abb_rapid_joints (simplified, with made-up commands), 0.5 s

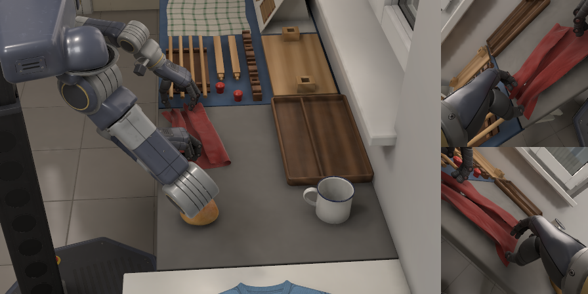R joints 45 46 -146 126 -27 -102 105, 303 -82 23, 29 0 -96, 96 -2 29, 39, tips 15 20 125, 24 74 125, 7 73 125, -10 40 66, -21 39 59. L joints 85 44 -121 127 19 -67 31, 357 135 37, 0 0 -100, -93 38 0, 47, tips 16 -18 124, 23 -81 125, 6 -79 124, -10 -40 64, -21 -39 58. Torso joints 530. Base. Camera -55 -1379 1155, 26 73 -63, 94 -34 0
T_ROB_R: MoveAbsJ [45.1,46.2,-145.8,125.7,-27.4,-101.7,105.2], v10, fine, tool0;
T_ROB_R: g_MoveTo 38.8;
T_ROB_R: Set_thumb [14.9,19.7,124.8];
T_ROB_R: Set_index [23.6,73.5,125.3];
T_ROB_R: Set_middle [6.7,73.4,125.4];
T_ROB_R: Set_ring [-9.7,40.0,65.8];
T_ROB_R: Set_little [-21.2,38.7,59.1];
T_ROB_L: MoveAbsJ [85.4,43.9,-120.6,127.3,18.8,-66.7,31.0], v10, fine, tool0;
T_ROB_L: g_MoveTo 47.4;
T_ROB_L: Set_thumb [15.7,-17.7,124.0];
T_ROB_L: Set_index [23.5,-81.3,125.1];
T_ROB_L: Set_middle [6.2,-78.8,124.3];
T_ROB_L: Set_ring [-10.0,-40.1,64.3];
T_ROB_L: Set_little [-21.1,-39.3,57.7];
Set_torso [530.5];
Set_base [0.0,0.0,0.0];

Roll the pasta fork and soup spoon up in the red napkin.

T_ROB_R: MoveAbsJ [44.9,46.1,-146.6,124.4,-28.1,-101.4,106.0], v20, fine, tool0;
T_ROB_R: g_MoveTo 48.0;
T_ROB_R: Set_thumb [15.7,10.9,125.6];
T_ROB_R: Set_index [23.6,73.6,125.3];
T_ROB_R: Set_middle [6.7,73.1,125.0];
T_ROB_R: Set_ring [-9.8,39.9,65.8];
T_ROB_R: Set_little [-21.0,38.7,59.0];
T_ROB_L: MoveAbsJ [87.5,44.2,-124.9,124.9,16.4,-62.6,31.5], v50, fine, tool0;
T_ROB_L: g_MoveTo 60.0;
T_ROB_L: Set_thumb [15.2,-9.5,124.3];
T_ROB_L: Set_index [23.5,-84.8,125.3];
T_ROB_L: Set_middle [6.2,-84.7,125.6];
T_ROB_L: Set_ring [-10.0,-40.2,65.7];
T_ROB_L: Set_little [-21.5,-38.5,59.3];
